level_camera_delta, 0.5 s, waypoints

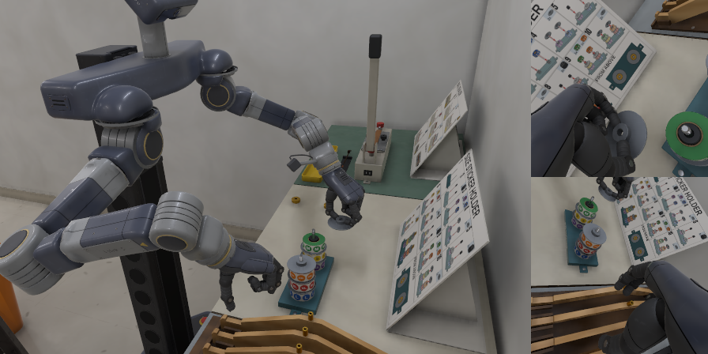R -55 515 563, 0 100 0, 83 0 55, 65, tips 15 7 125, 24 87 125, 6 87 125, -10 40 66, -21 39 60. L 166 576 871, 0 100 0, -70 0 72, 11, tips 17 -26 107, 18 -60 108, 7 -44 65, -10 -42 58, -22 -41 53. Base. Camera 697, -2 45 89, 100 5 0

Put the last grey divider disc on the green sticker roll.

R500500500t500500500i500500500m500500500r500500500l500500500 L428484474500502500489t500496498i501507497m500499498r500499499l500499499 B500500500
